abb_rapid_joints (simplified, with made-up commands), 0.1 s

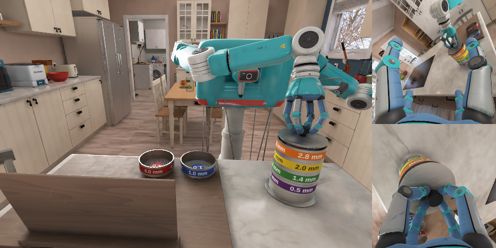R joints 87 3 -55 62 55 -96 116, 532 73 192, 35 -1 -94, 63 -74 24, 24, tips 0 -19 122, 19 0 123, 0 19 122, -18 0 123. L joints 9 54 30 102 -54 76 -139, 416 401 339, 47 -88 -9, -88 -47 -3, 126, tips 0 73 123, 73 0 123, 0 -73 123, -73 0 123. Torso joints 546. Base. Camera 1006 -193 375, -93 -7 -35, -7 100 0
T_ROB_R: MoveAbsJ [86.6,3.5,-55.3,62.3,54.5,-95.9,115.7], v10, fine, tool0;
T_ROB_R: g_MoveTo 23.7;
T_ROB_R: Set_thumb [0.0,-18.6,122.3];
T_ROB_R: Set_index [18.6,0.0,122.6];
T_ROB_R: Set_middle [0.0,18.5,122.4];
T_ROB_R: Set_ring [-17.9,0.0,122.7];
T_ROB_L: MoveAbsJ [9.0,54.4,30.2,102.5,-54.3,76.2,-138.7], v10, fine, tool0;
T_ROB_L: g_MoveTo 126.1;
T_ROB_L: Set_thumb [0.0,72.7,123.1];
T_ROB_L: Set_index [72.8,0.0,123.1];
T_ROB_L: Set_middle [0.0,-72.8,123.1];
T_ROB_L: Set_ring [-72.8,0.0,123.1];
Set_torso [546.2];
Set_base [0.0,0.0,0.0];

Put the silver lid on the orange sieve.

T_ROB_R: MoveAbsJ [85.7,3.3,-55.7,62.5,54.0,-95.3,115.8], v60, fine, tool0;
T_ROB_R: g_MoveTo 9.2;
T_ROB_R: Set_thumb [0.0,-13.1,120.0];
T_ROB_R: Set_index [9.6,-1.0,118.6];
T_ROB_R: Set_middle [1.0,10.5,119.4];
T_ROB_R: Set_ring [-8.9,-1.0,118.7];
